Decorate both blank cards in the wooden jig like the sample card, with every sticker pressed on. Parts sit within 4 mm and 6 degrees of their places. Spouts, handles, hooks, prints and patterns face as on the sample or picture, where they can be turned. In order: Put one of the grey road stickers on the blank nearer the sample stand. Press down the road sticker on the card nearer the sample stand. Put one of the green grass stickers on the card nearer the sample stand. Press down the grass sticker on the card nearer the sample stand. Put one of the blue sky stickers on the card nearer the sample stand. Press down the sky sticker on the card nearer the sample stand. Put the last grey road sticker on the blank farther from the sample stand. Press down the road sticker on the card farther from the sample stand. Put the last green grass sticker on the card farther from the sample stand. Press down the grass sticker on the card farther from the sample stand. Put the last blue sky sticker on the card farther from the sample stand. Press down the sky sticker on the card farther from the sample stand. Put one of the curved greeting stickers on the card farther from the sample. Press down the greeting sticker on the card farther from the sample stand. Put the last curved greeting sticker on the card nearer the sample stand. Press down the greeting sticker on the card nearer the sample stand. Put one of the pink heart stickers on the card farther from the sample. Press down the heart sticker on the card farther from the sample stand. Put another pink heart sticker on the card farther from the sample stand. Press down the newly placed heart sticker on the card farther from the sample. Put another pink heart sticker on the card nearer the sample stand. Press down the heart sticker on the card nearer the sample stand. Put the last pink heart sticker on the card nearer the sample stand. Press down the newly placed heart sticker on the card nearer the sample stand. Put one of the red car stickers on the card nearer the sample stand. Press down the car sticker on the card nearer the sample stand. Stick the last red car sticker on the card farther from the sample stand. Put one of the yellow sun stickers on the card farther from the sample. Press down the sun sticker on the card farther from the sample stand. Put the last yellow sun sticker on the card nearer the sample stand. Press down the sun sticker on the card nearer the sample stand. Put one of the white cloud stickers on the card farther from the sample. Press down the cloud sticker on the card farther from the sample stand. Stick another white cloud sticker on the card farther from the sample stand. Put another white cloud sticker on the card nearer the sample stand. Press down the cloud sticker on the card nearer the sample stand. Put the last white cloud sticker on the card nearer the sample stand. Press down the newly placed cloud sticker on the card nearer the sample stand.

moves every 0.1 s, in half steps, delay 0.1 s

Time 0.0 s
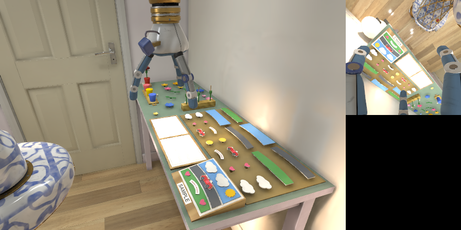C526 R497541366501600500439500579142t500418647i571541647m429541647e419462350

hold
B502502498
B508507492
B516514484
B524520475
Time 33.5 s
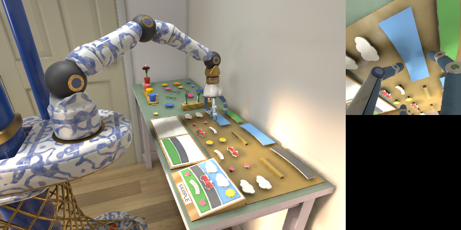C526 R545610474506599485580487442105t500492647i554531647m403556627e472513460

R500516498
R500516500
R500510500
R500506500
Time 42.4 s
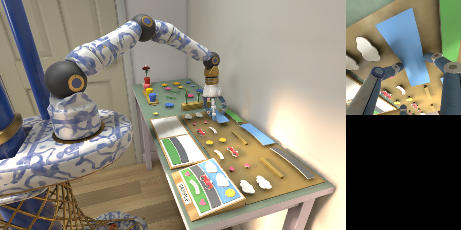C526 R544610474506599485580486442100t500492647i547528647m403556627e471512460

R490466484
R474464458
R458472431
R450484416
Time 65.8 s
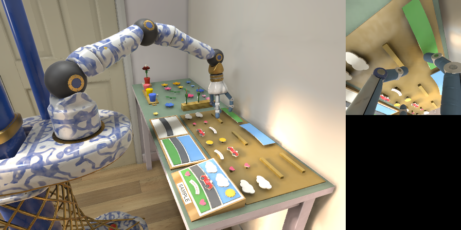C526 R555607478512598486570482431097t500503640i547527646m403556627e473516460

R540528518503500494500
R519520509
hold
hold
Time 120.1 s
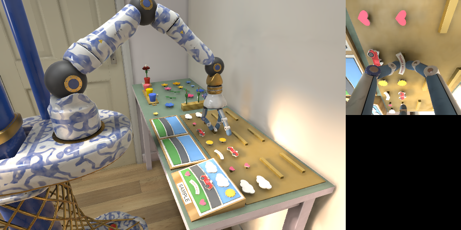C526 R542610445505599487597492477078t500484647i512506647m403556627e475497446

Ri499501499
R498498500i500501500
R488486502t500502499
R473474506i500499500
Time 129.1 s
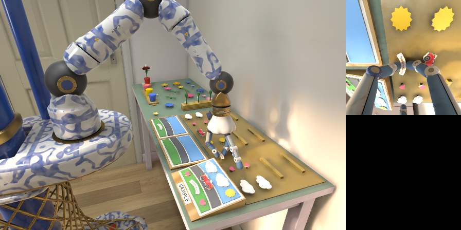C526 R540613402505599487597492478077t500487647i513507647m403556627e484492426

Rt500502498i497498499
R500500500
Rt500500499i497497498
Rt500499500
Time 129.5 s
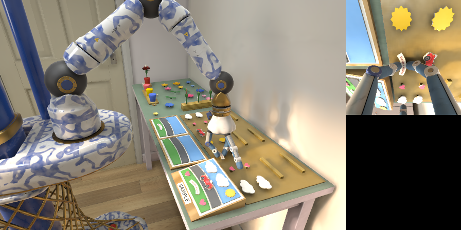C526 R540613402505599487597492478077t500487646i512508647m403556627e484492426

Rt500498501
Ri498496498
Rt500501501
Rt500503500i499497499
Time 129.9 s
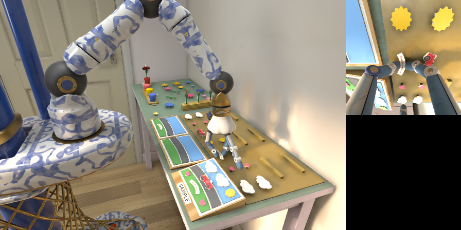C526 R540613402505599487597492478077t500484647i511506646m403556627e484492426

Ri500499500
hold
hold
R500498500
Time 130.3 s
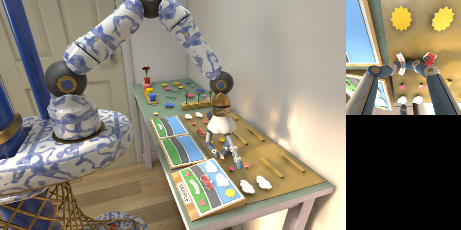C526 R540613402505599487597492478077t500486648i512506646m403556627e484492426

hold
R500498500
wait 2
R500496500t500500499i499501500
R500492500t500499499
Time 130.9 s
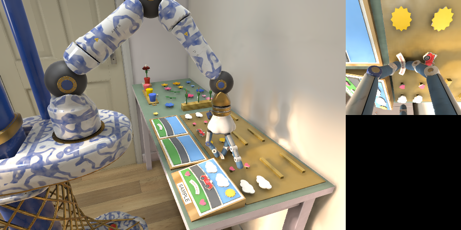C526 R540613402505599487597492478077t500486648i512506647m403556627e483491426

R500488500
R500484500t500501499i499500500
R500488500i499499500
R500494500t500502500i499498500
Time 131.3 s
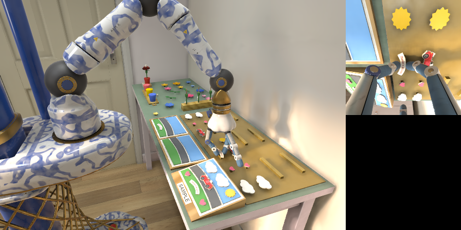C526 R540610402505599487597492478078t500485647i512508647m403556627e482490426

Rt500502500
Ri500497499
R496496499t500501500i501499500
R483484504500498500500
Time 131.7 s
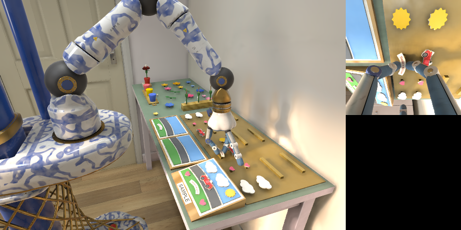C526 R540610402505599487597492478077t500486647i512507647m403556627e482490426

R467472507i499500500
R435476515500496500500
R406486521
R389494524
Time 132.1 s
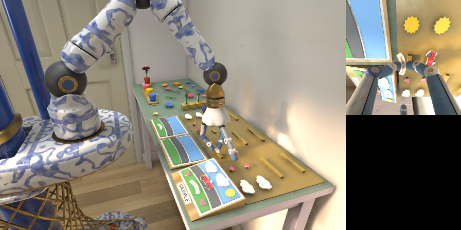C526 R533606404506599487598492480078t500486647i513508648m403556627e476484426

R387496524500498502500
R389500524500496502500
R394506523
R416516518500498502500
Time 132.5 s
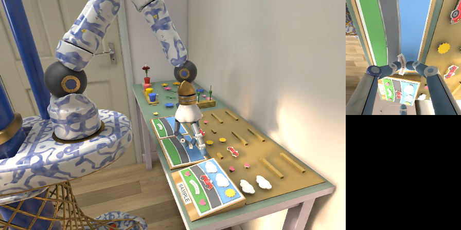C526 R510605409506599487598491482078t500486647i512508648m403556627e463475427

R446522512500498502500
R473516506
hold
hold
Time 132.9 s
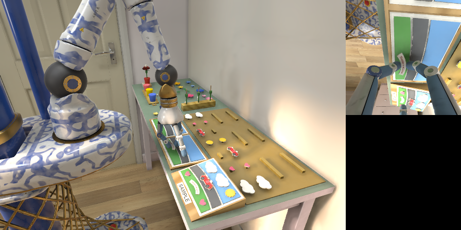C526 R497608412506599487598492484078t500486647i512508648m403556627e460473428

hold
R502508498500506500500
R502516498500510500500
R502518498500508500500
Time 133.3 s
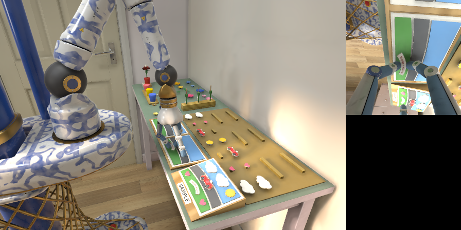C526 R497609411506599487598492482078t500486647i512508648m403556627e461473428

R500512500
hold
hold
hold
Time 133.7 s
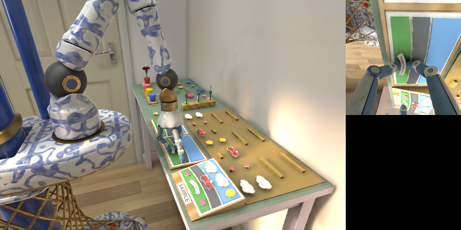C526 R497612411505599487597492478078t500486647i512508648m403556627e463475429

Rt500499500i501500500
hold
hold
Rt500499500i501501500
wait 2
